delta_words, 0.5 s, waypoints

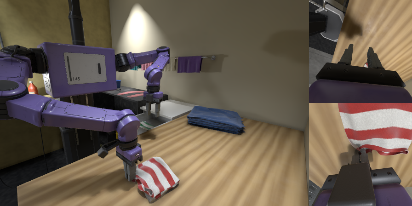R -87 396 434, 3 100 -2, 72 -3 -69, 8. L -7 254 721, 0 100 0, 88 0 -48, 44. Base. Camera 1230, 0 26 97, 100 -1 0

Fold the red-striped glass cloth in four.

R right 2 up 27 away 1 tipleft 1 close 7 L near 1 B500500500
